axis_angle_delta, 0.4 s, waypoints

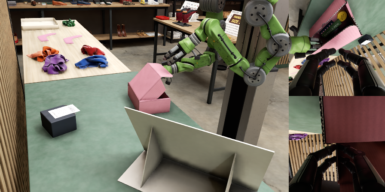R 481 -108 114, 98 -2 -21, 2 100 2, 0, tips 19 -6 146, 18 7 146, -18 7 146, -18 -6 146. L 407 26 242, 68 -25 -69, 57 76 29, 6, tips 18 11 146, 18 -10 146, -18 -10 146, -18 10 146. Base. Camera 868 1182 637, -26 -86 -43, -96 27 4

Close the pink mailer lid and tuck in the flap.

right position: 0.0 0.0 0.0; rotation: 0.71 -0.68 -0.17 0.3; thumb: 0.0 1.7 -1.0; index: 0.0 -2.2 -1.2; middle: 0.0 -2.3 -1.2; ring: 0.0 2.1 -1.2
left position: 4.9 -0.1 1.1; rotation: 0.30 0.59 -0.75 17.1; gripper: 0.8; thumb: 0.0 0.1 0.0; index: 0.0 -0.2 0.1; middle: 0.0 -0.1 0.0; ring: 0.0 0.2 0.0
base: 0.0 0.0 0.0
